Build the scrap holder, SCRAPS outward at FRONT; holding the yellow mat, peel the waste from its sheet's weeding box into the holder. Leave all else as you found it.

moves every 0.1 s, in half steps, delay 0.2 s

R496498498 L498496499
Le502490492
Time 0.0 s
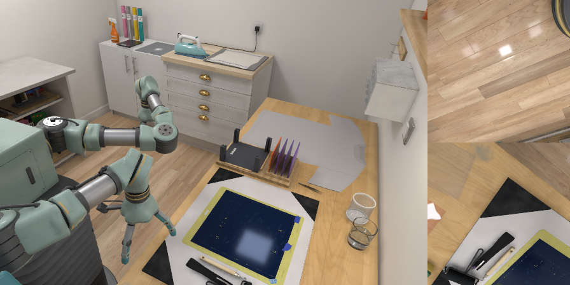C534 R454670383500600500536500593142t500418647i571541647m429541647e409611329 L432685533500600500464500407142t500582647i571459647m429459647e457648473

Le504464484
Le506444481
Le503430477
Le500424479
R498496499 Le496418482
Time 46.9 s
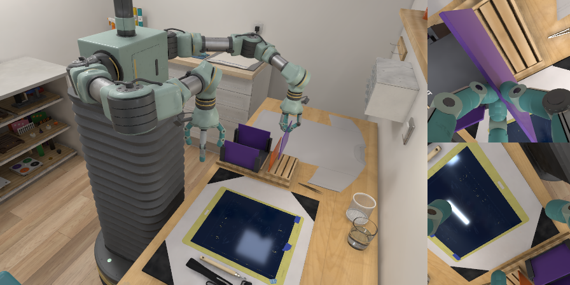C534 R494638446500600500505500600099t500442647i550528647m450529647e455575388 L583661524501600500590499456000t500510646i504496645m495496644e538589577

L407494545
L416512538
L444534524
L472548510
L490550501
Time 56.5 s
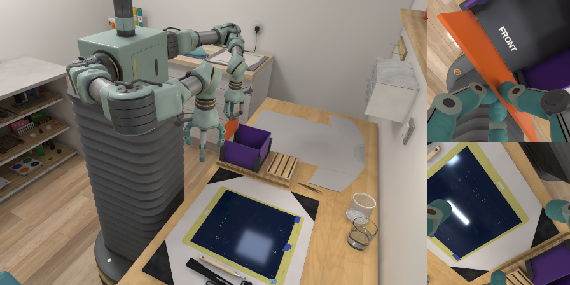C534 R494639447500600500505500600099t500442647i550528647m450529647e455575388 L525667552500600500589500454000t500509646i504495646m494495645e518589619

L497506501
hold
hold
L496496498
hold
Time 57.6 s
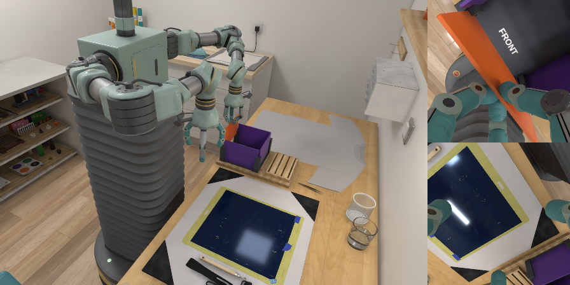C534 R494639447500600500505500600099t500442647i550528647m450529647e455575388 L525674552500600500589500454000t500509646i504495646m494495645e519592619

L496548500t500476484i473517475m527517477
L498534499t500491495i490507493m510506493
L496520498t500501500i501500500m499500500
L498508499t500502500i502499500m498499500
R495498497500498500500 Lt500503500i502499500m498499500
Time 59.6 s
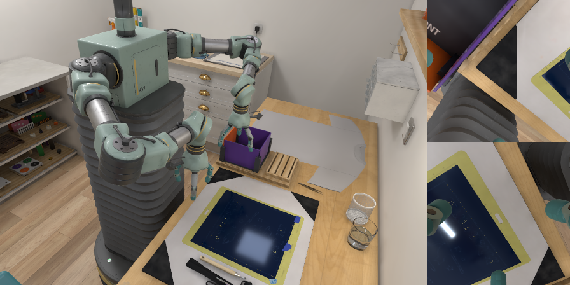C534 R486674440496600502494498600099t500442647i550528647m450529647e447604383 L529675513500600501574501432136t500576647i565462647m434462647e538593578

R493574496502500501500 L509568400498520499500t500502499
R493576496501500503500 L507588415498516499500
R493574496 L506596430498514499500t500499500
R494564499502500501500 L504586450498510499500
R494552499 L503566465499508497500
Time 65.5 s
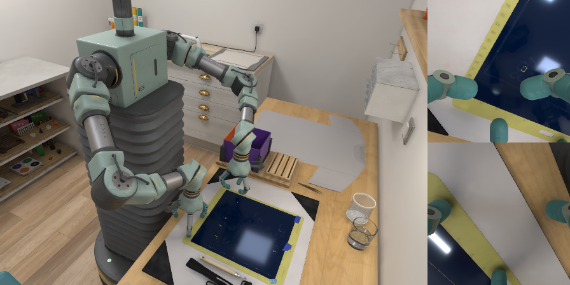C534 R483716436495600504496496600098t500442646i550529647m452528646e438632389 L527709473496600493554496416044t500530632i526485633m474485632e532622542

Rm491503501 L496528495
Rm491504501
hold
R495518502t500500501m490504501
Rm490504500
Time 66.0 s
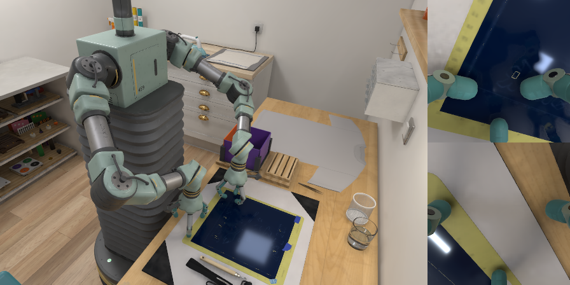C534 R483716436495600504496496600098t500442646i550529647m452528647e438632389 L525718470493599488554493416044t500530632i526485633m474485632e529629540

Rm489504500
hold
hold
L501500498
Rm493502500
hold
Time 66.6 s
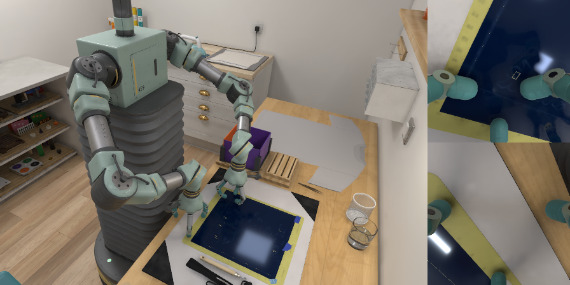C534 R483716436495600503496496600101t500442647i550529647m448530647e438632389 L525718470493599488554493416044t500530632i526485633m474485632e529629541

Rm494502500
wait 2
Rm495501501
L500502500
L500504500
Rm496501501 L500506500
L500506500
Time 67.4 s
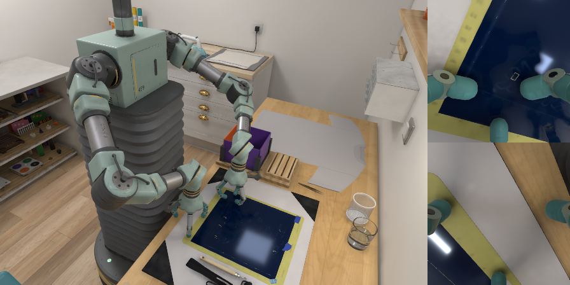C534 R483716436495600503496497600101t500442647i550529647m448530646e438632389 L525718469493599488554493416044t500530632i526485633m474485632e528630540

Rt500501501m496500501 L498506499
L498506499
Rm497500501
Rm497500500 L496504498i501500502
L495504493
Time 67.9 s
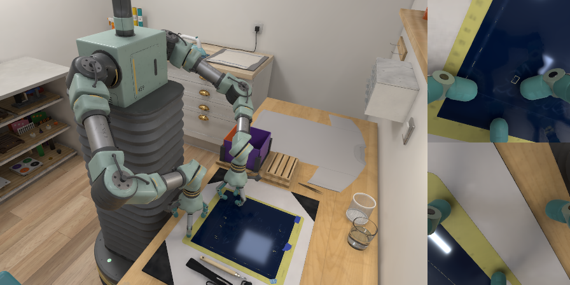C534 R483716436495600503496497600101t500441647i550529647m448530647e438632389 L525719469494599488554493416044t500530632i525485631m474485632e528630540

Rm498500500 L491504488
L489504483
Rt500502500 L487502482
Rm499500501 L487502482i499502503
L487502482i498502503
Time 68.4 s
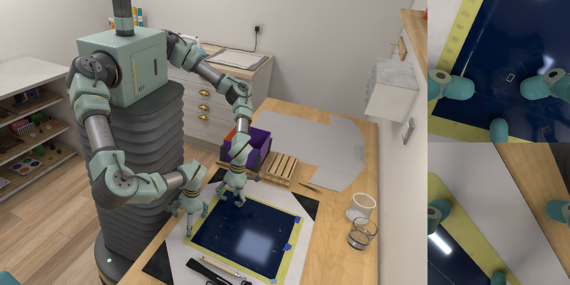C534 R483716436495600503496497600101t500441647i550529647m448530646e439632389 L525719468494599488554493416045t500530633i528484632m474485632e528630538

Rm499499502 L487504482
L485504481i496503502
R494520499m500499502 L485504481i495503501
L485502481i494503501
L485502478i492504500
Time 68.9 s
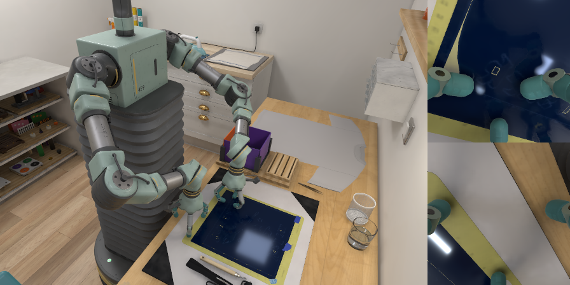C534 R483716436495600503496497600100t500442647i550529647m449529646e438632389 L523718465494599489554493416047t500530633i530484634m474485632e527630535

L485504478i490505499
Rt500502501 Li489504498
Li491502498
hold
Rm500498501 Li498500499
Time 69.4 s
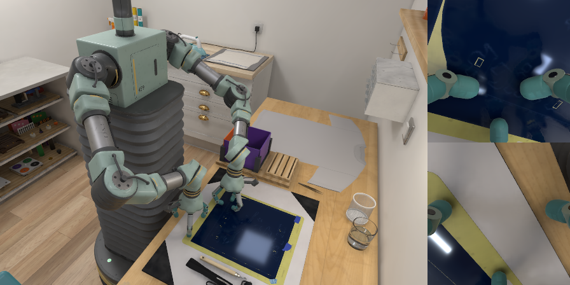C534 R483716436496600503496497600100t500443647i550529647m449530647e438632389 L521719461494599488554493416042t500530633i524487633m474485632e525631532

R493518501 Li503498500
Rm500497501 L501492503500498500500i505498500
L502482505501494498500
L508476511504484497500i503499500
Rt500501500m501497502 L515480519508468498500
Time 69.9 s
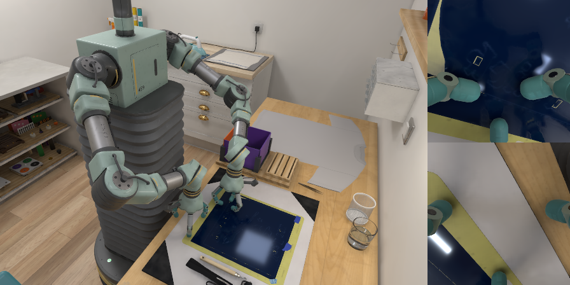C534 R483716436495600503496497600100t500443647i550529647m449530646e438632389 L521718461494599488554493416042t500530633i524486632m474485632e525631532

Rt500500499 L520490527513454498500
Rt500500499 L523496533514446499500
Rt500500501m501497501 L523498533514446499500
Rt500500501 L521500529513450498500
R493520501 L514508521510462499500
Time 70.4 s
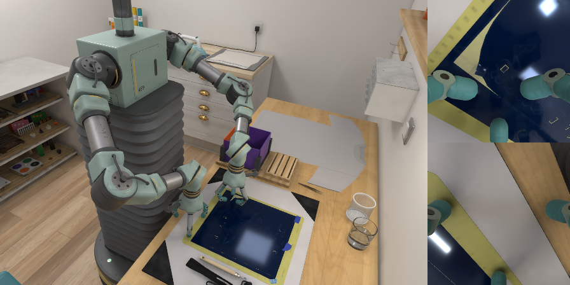C534 R483716436496600504496496600100t500442646i550529647m449530647e438632389 L525715466498600494577498436044t500530633i526485632m474485632e528627533

Rm502497501 L509516512507478499500
L503520506
L501514503
hold
hold
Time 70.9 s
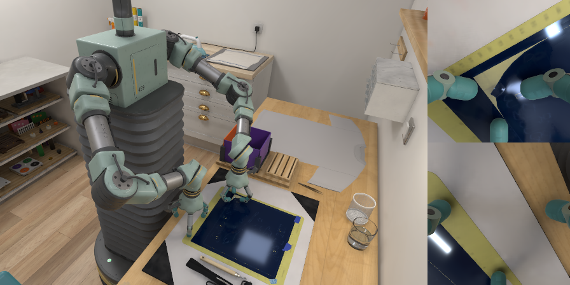C534 R483716436495600503496496600100t500442646i550529647m449529646e438632389 L528718470500600500589500454044t500530633i526485632m474485632e527627533

Rt500501501
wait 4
Rm503497502
hold
hold
R492518498
Rm503497501 L500500500
hold
hold
hold
L498500499
Lt500494500i496502500m504502500
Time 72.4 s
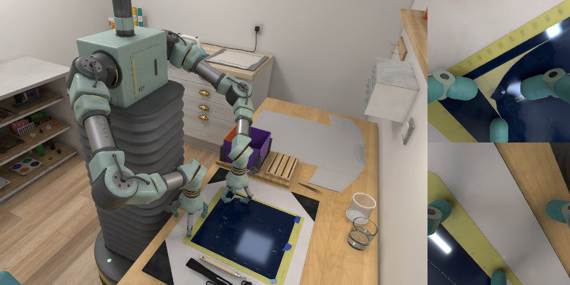C534 R483716436495600503496497600100t500442647i550529647m449529647e438632389 L528719470500600500589500454044t500530633i526485632m474485632e527628533

hold
Rt500501500m504496501 Lt500495500i496502500m504502500
Lt500497500i496503500m504502500
Lt500497500i496503500m504502500
Li496503500m504502500
Lt500497500i496502500m504502500
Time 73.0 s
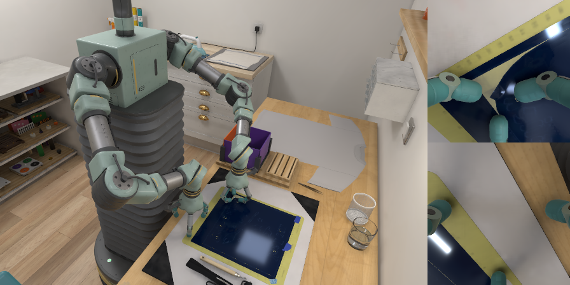C534 R483716436495600503496496600100t500442647i550529647m449529646e438632389 L528719470500600500589500454033t500524633i521487632m479488632e527628533

Lt500497500i496502500m504503500
Lt500496500i496502500m504503500
Lt500496500i496502500m504503500
Lt500496500i496502500m504502500
Lt500496500i496502500m505502500
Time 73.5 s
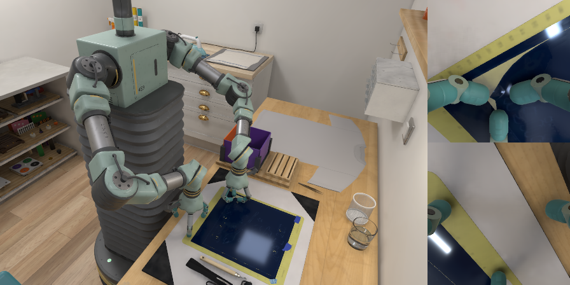C534 R483716436495600504496496600100t500442646i550529647m449529646e438632389 L528719470500600500589500454021t500519633i515491633m484491633e527628533

Lt500496500i496503500m505502500
Rt500501501m505496502 Lt500496500i496503500m504502500
Lt500495500i496503500m504503500
Lt500495500i495502500m504503500
R492520498m505496501 Lt500495500i495502500m504503500
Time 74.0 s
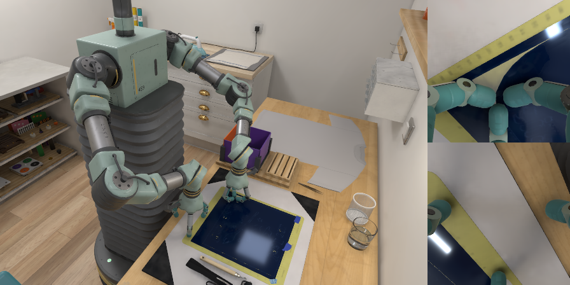C534 R483716436495600504496496600100t500442646i550529647m449529646e438632389 L528719470500600500589500454008t500513633i510495633m491494633e527628533

Lt500495500i495502500m505503500
L500500500t500494499i494503499m506503499
Rm505495501 Lt500494499i494504498m506503498
Lt500493499i494504498m506503498
Lt500496497i495504496m505503496
Lt500492494i489507491m511507491
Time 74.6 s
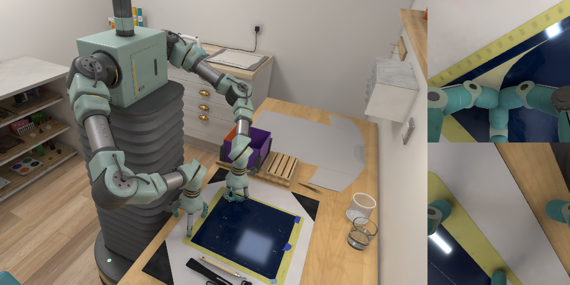C534 R483716436495600503496497600100t500442647i550529647m449529647e438632389 L528719470500600500589500454000t500507635i506496635m494497635e527628533

Rt500501500 Lt500488490i484510486m516510486
Rm506495501 L500500500t500487490i483510485m517510485
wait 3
L501490494
L502482488t500484487i478513479m521513479
L502476483t500482484i476514474m524514475
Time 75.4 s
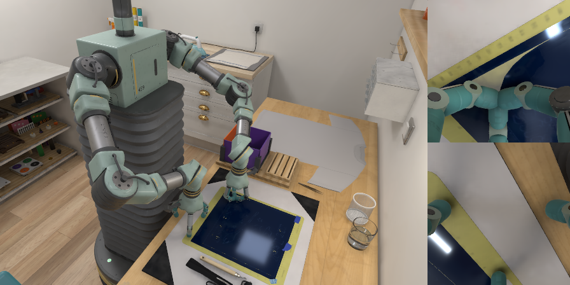C534 R483716436495600503496496600100t500442646i550529647m449529646e438632389 L528719470500600500589500454000t500506634i505496635m495496635e527628533

Rt500501501 L502474483t500481484i476515474
L502476483
L503478486
L503484490
Lt500499498i498502497m502501497
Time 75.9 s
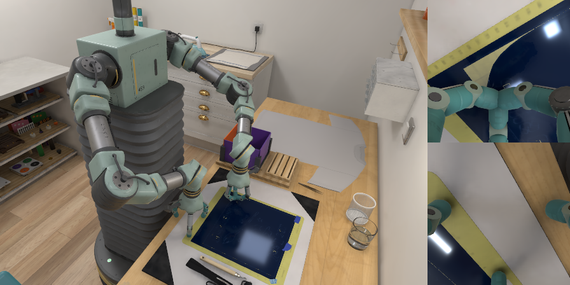C534 R483716436495600503496497600100t500442647i550529647m449529646e438632389 L529715467500600500589500454000t500505634i505496635m495497635e527626530

Li499502497
Li498503496
Rm507494502 Lt500496496i495504494m506503495
Lt500497497i495504496m505503496
hold
Lt500497498
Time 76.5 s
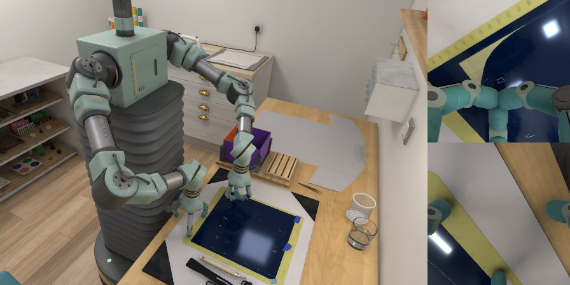C534 R483716436495600503496497600100t500442647i550529647m449529647e438632389 L529713466500600500589500454000t500507633i507496634m494496634e527625529

L499500502i496503496m504502497
hold
Rm507494501
hold
Lt500497498
hold
L495500504t500500499i498501498m501500498
L488500509t500511501i507496499m492495499
L485502510t500521500i518490499m482489500
Lt500523501i520489500m480488500
L495506502m486492500
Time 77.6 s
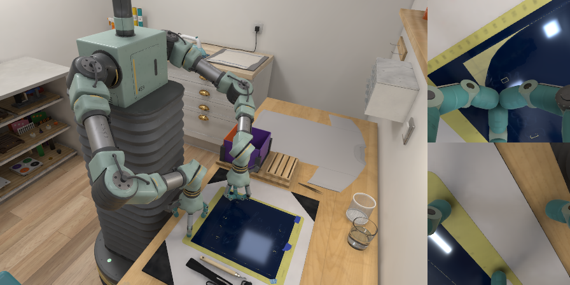C534 R483716436495600503497496600100t500442647i550529647m450529647e438632389 L528713467500600500589500454008t500513633i510495633m491494632e528625530

R492520498 L497514501t500506500i507496500
Rt500502500 L498522499
L500526500t500499499m499500500
Rm507494501 L500522500
Li499500500
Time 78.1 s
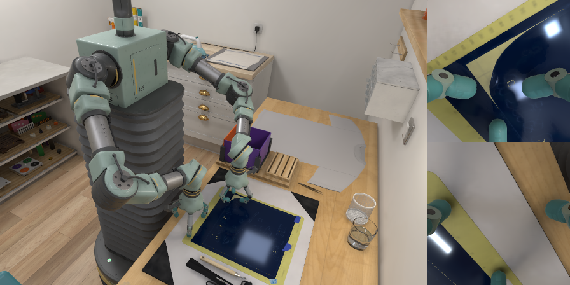C534 R483716436495600503497496600100t500442647i550529647m450529647e438632389 L527716467500600500589500454046t500532633i527485633m474484633e527627531

Lt500499500m501501500
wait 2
L500500500
L500502500
Rt500502501 L500504500
L500504500
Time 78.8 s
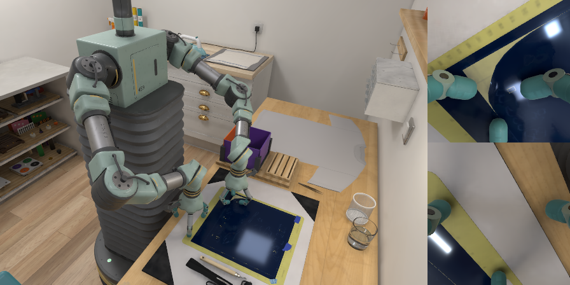C534 R483716436496600504497496600100t500442646i550529647m449529646e438632389 L527719467500600500589500454044t500530633i526485633m474485632e526629530

L499504502
L497504501
Lt500493500i496503500m504503500
Lt500497500
Lt500494500
L500502500t500496500i499500500m504502500
